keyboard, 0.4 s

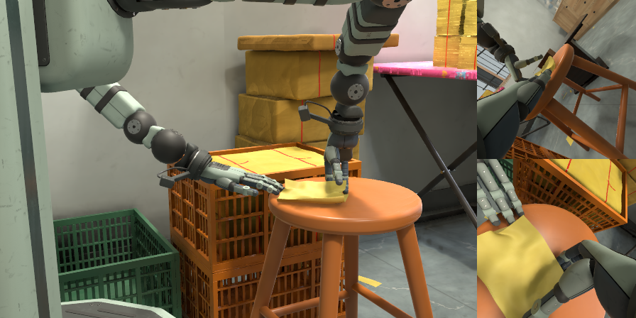R 181 287 993, -5 90 -42, 0 42 91, 55, tips 14 -24 97, 17 43 105, 4 43 104, -11 46 102. L 5 336 1013, 37 93 -4, -91 37 21, 25, tips 47 -87 62, 22 -120 81, 4 -129 86, -14 -121 81. Camera 748, 0 22 98, 100 2 0

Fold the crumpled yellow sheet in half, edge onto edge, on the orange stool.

R> z2 L> d17 f6 s7
